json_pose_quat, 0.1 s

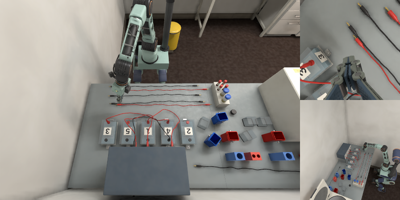R 516 -189 125, 13 -25 -96, -88 41 -22, 0. Base. Camera 887 5 889, -44 0 -90, 0 100 0
{"arm": {"position": [0.516, -0.189, 0.125], "rotation": [0.010, 0.523, -0.840, 0.140], "gripper": 0.000}, "base": [0.000, 0.000, 0.000]}

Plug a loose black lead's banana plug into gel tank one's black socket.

{"arm": {"position": [0.511, -0.193, 0.114], "rotation": [0.051, 0.548, -0.819, 0.164], "gripper": 0.015}}
